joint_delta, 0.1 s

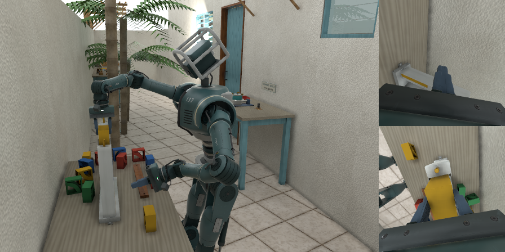R joints 111 12 -104 72 -67 88 -33, 517 -37 444, -1 0 -100, 100 0 -1, 48. L joints 30 68 -82 136 -37 -60 7, 404 205 267, 93 -17 -33, 32 -7 94, 0. Torso joints 492. Base. Camera 492 1413 865, -25 -93 -27, -96 26 0

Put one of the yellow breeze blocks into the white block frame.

R479504490518485475509490 L523386489514535383421500 T499 B500500500
